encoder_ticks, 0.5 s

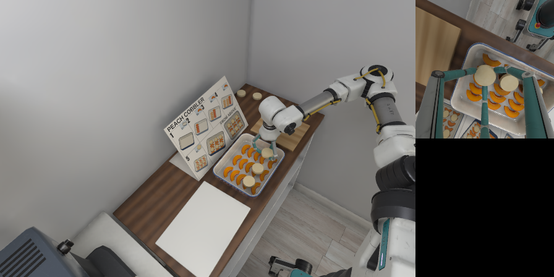R joints 108 75 -111 131 87 -88 -20, 440 -363 70, -2 -9 -100, 25 96 -9, 48, tips 0 -30 198, 27 15 199, -26 15 199. Torso joints 343. Base. Camera 301 316 989, 36 -53 -77, -87 -48 -7
3281,2899,780,3536,3035,1052,1819,48,0,-30,198,27,15,199,-26,15,199,343,0,0,2048

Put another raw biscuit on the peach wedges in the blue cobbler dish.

3250,2896,767,3530,3003,1080,1822,33,0,-21,197,13,8,195,-11,8,195,343,0,0,2048
